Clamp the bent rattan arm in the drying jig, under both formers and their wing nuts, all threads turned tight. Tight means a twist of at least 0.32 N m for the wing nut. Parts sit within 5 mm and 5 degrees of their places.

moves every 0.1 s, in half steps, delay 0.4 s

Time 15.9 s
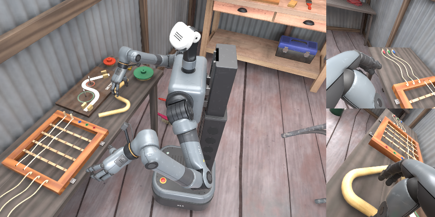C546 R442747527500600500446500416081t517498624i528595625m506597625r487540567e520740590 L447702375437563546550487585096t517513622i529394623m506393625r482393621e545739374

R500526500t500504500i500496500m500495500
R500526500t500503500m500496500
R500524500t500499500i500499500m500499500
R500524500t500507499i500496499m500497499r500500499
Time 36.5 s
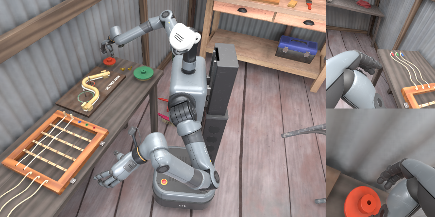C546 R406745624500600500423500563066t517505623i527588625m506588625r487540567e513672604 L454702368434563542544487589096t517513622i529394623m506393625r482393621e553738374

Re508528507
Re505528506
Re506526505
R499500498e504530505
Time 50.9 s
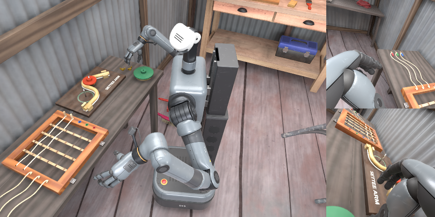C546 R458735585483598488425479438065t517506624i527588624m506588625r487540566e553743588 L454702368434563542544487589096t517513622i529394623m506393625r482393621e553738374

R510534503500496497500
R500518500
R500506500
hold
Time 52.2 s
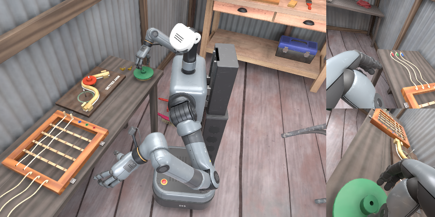C546 R472749590497600497436495424057t517509624i527583624m506583625r487540566e563738588 L454702368434563542544487589096t517513622i529394623m506393625r482393621e553738373

Rt500499500m500501500
R500502500m500501500
hold
hold
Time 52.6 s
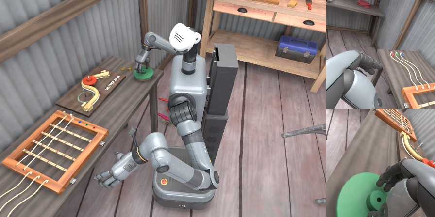C546 R472756589500600500436500424050t517513624i527580624m506580625r487540566e564739587 L454702368434563542544487589096t517513622i529394623m506393625r482393621e553738373

Rt500505500i500495500m500495500
hold
R500498500t500505500m500495500
Rt500504500i500496500m500495500
Rt500504500i500496500m500495500
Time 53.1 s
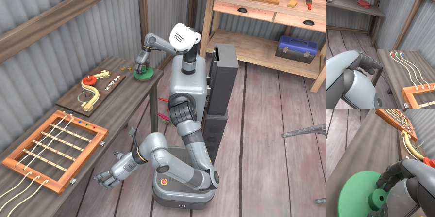C546 R472757589500600500435500424051t517513624i527581624m506581625r487540566e565739587 L454702368434563542544487589096t517513622i529394623m506393625r482393621e553738373

Rt500504500i500496500m500495500
Rt500504500i500496500m500495500
Rt500504500i500496500m500498500
Rt500499500i500496500m500500499
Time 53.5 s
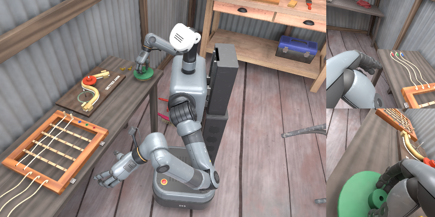C546 R472757589500600500435500424041t517518624i526576624m506575625r487540566e565739587 L454702368434563542544487589096t517513622i529394623m506393625r482393621e553738373

Ri500496501
Rt500506499i500499500m500496499
Rt501516496i500494498m500492498r500500498
Rt501517496m500492498r500500497
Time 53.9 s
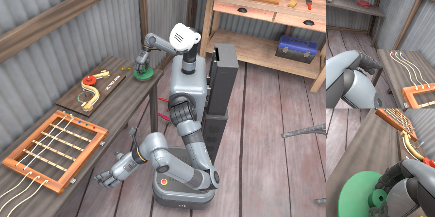C546 R472757589500600500436500424033t517521624i526570624m506571625r487540566e565739587 L454702368434563542544487589096t517513622i529394623m506393625r482393621e553738373

Rt502518496i499492498m500491498
Rt502518496m500490497r500500497
Rr500500497
Rt502519496i499492498
Rt502519495r500500497
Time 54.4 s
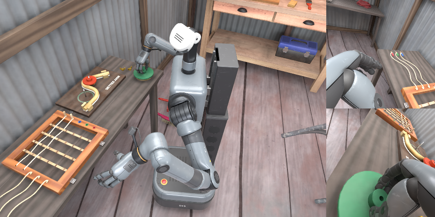C546 R472757589500600500436500424031t517523623i526569624m506571624r487540564e565739587 L454702368434563542544487589096t517513622i529394623m506393625r482393621e553738373

Rt502520495i499491498m500490497
Rm500489497r500501497
hold
Rt502521494m500489496r500501498
R500494500i499490497r500501498
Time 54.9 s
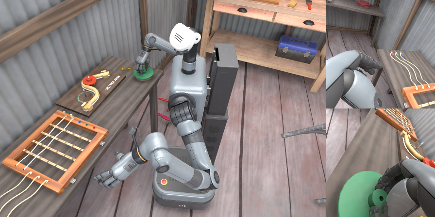C546 R472757589500600500436500424030t517523623i526569624m506570624r487540560e565739587 L454702368434563542544487589096t517513622i529394623m506393625r482393621e553738373

R500484500t502522494m500488496r500501499
R500462500t502523493i499489497r500501499
R500440500t502525493m500487495
R499422498
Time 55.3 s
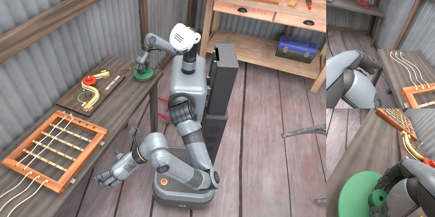C546 R472757589500600500436500424030t517523623i526569624m506570624r487541558e565739587 L454702368434563542544487589096t517513622i529394623m506393625r482393621e553738373

R499414498502500499500e489454538
R495412496e489444543
R484414489500502500500e473454538
R464430475500504500500
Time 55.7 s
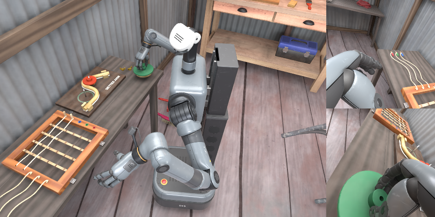C546 R472748589500600500435500424030t517523623i525569624m506570624r486542556e563737589 L454702368434563542544487589096t517513622i529394623m506393625r482393621e553738373

R437458459500508500500
R419480448500510500500
R413494443498512501500
R411500441498512501500e434472519
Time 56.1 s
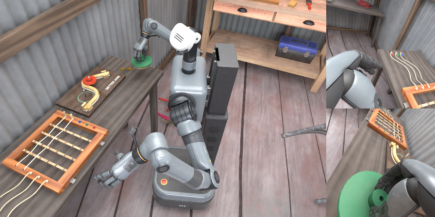C546 R470731588500600500435500424030t516523623i525569624m506570624r486542556e559728597 L454702368434563542544487589096t517513622i529394623m506393625r482393621e553738373

R410500440500510503500e426472515
R410498440501510502500
R410500440500512503500
R411500441500512503500
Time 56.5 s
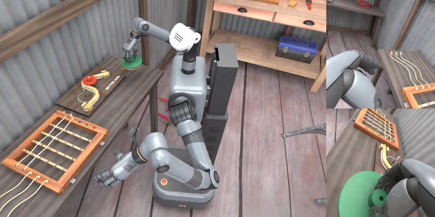C546 R452726577501600500429501429030t516523623i525569624m506570624r486542556e546720604 L454702368434563542544487589096t517513622i529394623m506393625r482393621e553738374

R410500440500512503500
R410498440500512503500
R409500438500510503500
R409500438500510503500
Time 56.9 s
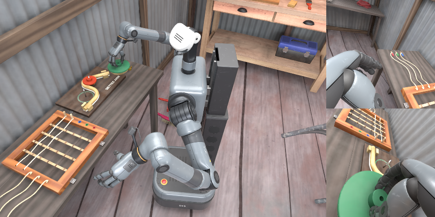C546 R432726564501600500424501435030t516523623i525569624m506570624r486542556e530711607 L454702368434563542544487589096t517513622i529394623m506393625r482393621e553738373

R409500438500510503500
R409498438500510503500
R411500437500512503500
R415500439500510503500
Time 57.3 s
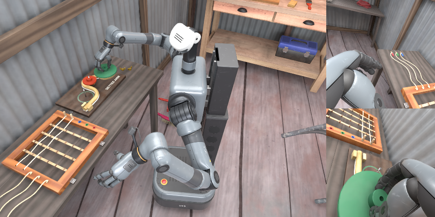C546 R413726552501600500419501442030t516523623i525569624m506570624r486542556e510709604 L454702368434563542544487589096t517513622i529394623m506393625r482393621e553738373

R421500444501508502500
R438498454501508502500
R459500468
R480500483501502504500
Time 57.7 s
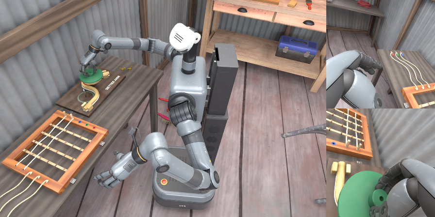C546 R393726540501600500414501449030t516523623i525569624m506570624r486542556e490710593 L454702368434563542544487589096t517513622i529394623m506393625r482393621e553738373

R492498493
hold
hold
hold
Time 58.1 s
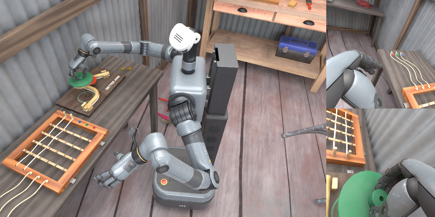C546 R381726532501600500412501453030t516523623i525569624m506570624r486542556e478709582 L454702368434563542544487589096t517513622i529394623m506393625r482393621e553738373

R503506498t503525492m500486494
R505514494
R508524491
R509528488
R507528490
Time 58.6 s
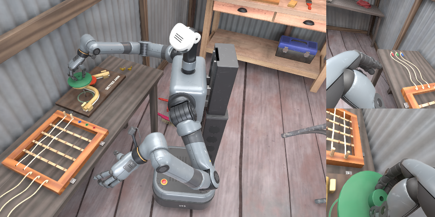C546 R381726531500600500412500453030t516523623i525569624m506570624r486542556e477709581 L454702368434563542544487589096t517513622i529394623m506393625r482393621e553738373

R506522491
R505518496
R503512500
R500508500
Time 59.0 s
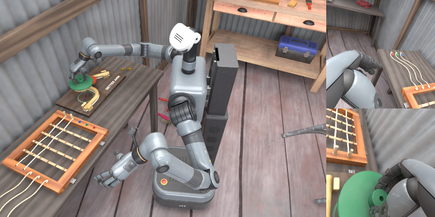C546 R382731530500600500412500453030t517523623i525569624m506570624r486542556e478712582 L454702368434563542544487589096t517513622i529394623m506393625r482393621e553738373

R500508500
hold
hold
hold
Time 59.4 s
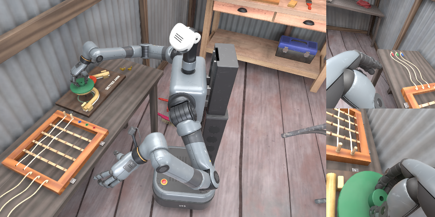C546 R383735528500600500412500453030t517523623i525569624m506570624r486542556e479714582 L454702368434563542544487589096t517513622i529394623m506393625r482393621e553738373

hold
hold
hold
hold
R502510499
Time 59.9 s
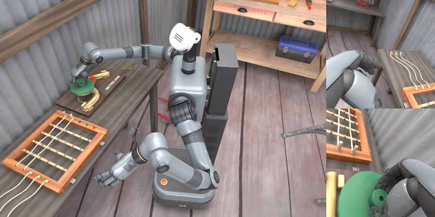C546 R383736528500600500412500453030t517523623i525569624m506570624r486542556e479715582 L454702368434563542544487589096t517513622i529394623m506393625r482393621e553738373

R502524499
R502538499
R502544499
R502544499
R500540497
R500532497499500498500
R502524499
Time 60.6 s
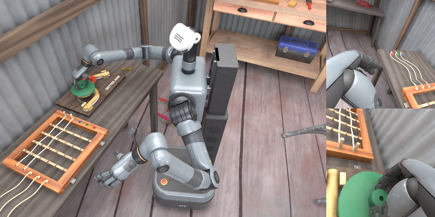C546 R383741528500600501412500453030t517523623i525569624m506570624r486542556e480717582 L454702368434563542544487589096t517513622i529394623m506393625r482393621e553738373

R500512497
hold
hold
hold
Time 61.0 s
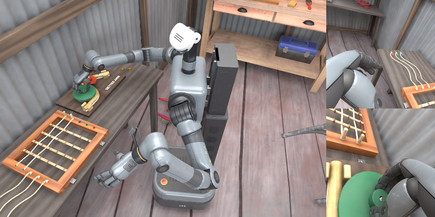C546 R383750529500600500412500453030t516523623i525568624m506570624r486542556e482720581 L454702368434563542544487589096t517513622i529394623m506393625r482393621e553738374

R500500497t502513497i500495499m500493498
Rt500501500i500500501m500499500
Rt500499500i500501500m500501500
Rt500499500i500502500m500502500
R502500499t500499500i500503500m500502500
Rt501498500i500503500m500503500
Rt501495500i501506500m500505500r500499504
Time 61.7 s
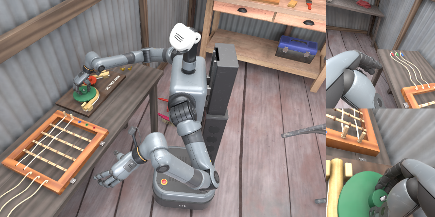C546 R383752528500600500412500453032t516521623i526569625m506570624r486542556e482721581 L454702368434563542544487589096t517513622i529394623m506393625r482393621e553738374

Rt501496500r500498506
Rt500498500r500498508
Ri500502500
Rr500500504
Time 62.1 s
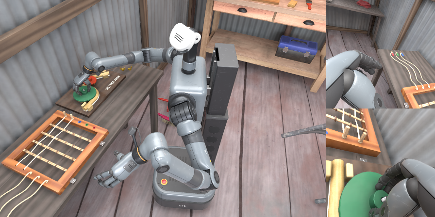C546 R383752528500600500412500453037t516519623i526572625m506573624r486542556e482721581 L454702368434563542544487589096t517513622i529394623m506393625r482393621e553738374

hold
R500494500r500500502
R500482500m500500501
R501460502
